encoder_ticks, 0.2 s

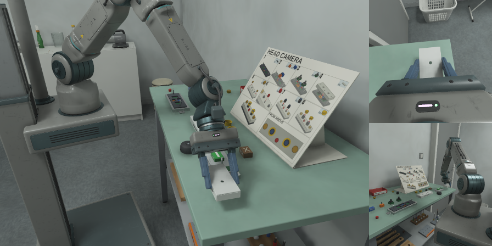R joints 55 45 -5 97 -75 26 -69, 312 -601 57, -15 -64 -76, -98 22 0, 56. Torso joints 484. Base. Camera 32 -1015 444, 37 82 -43, 91 -42 -2
2671,2558,1994,3154,1200,2339,1267,56,484,0,0,2048

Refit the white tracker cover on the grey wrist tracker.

2624,2521,1991,3197,1198,2365,1303,45,484,0,0,2048
